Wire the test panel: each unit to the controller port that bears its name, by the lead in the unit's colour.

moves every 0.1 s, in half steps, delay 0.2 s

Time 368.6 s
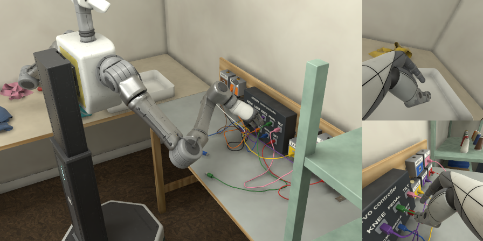C531 R571732624550578537561498421013t515530634i516571636m507547579r489544571e490721554 L408733779582550526531500405013t515470634i516429635m507453580r489457571e289712724

R459498463502462500500m500500501e444456404
R461500462502462500500e441448407
R463500462502462500500
R462502460502462500500
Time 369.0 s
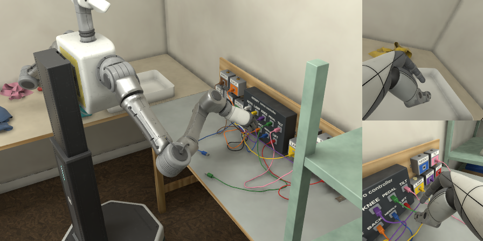C531 R562731617538578549581498441012t515530634i517571636m507547580r489543571e478712533 L408733779582550526531500405013t515470634i516429635m507453580r489457571e289712724

R462506460502462500500
R465508462500462500500
R467508463500462500500e451426442
R467510463502464500500e459422450
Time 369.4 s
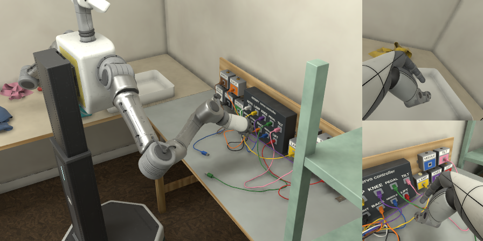C531 R554733609522578558594499466012t515530634i517571636m506547580r489543571e465699518 L408733779582550527531500405013t515470634i516429635m507453580r489457571e289712724

R467512463502464500500
R469514463502462500500
R471516464502462500500
R472518466502462500500
